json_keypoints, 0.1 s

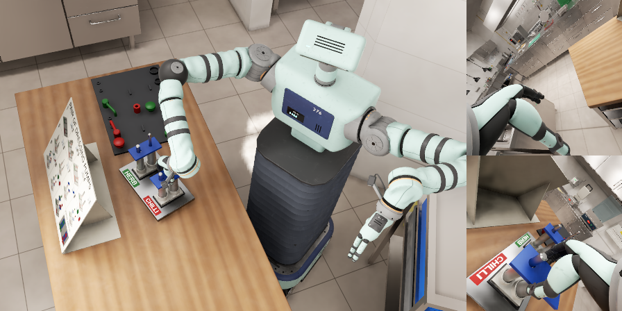R 488 -261 143, -1 0 -100, -24 -97 0, 47, tips 13 9 105, 17 68 105, 3 69 105. L 418 376 366, 0 0 -100, -100 0 0, 81, tips 13 10 103, 18 -89 104, 3 -90 105. Base. Camera 1137 425 1544, -49 -33 -81, -62 78 6
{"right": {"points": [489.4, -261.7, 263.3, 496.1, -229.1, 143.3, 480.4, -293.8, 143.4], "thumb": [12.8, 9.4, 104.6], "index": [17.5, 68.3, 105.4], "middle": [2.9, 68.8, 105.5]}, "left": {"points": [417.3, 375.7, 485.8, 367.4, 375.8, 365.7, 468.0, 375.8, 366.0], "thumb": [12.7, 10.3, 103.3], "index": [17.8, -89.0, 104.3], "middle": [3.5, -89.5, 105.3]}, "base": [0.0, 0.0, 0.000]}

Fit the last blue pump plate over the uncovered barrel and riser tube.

{"right": {"points": [489.4, -261.5, 262.4, 494.3, -236.2, 142.4, 482.1, -286.3, 142.4], "thumb": [14.4, 28.9, 102.0], "index": [17.3, 55.7, 104.0], "middle": [3.0, 61.7, 104.3]}, "left": {"points": [417.6, 375.5, 485.7, 367.7, 375.8, 365.5, 468.3, 375.7, 365.8]}}
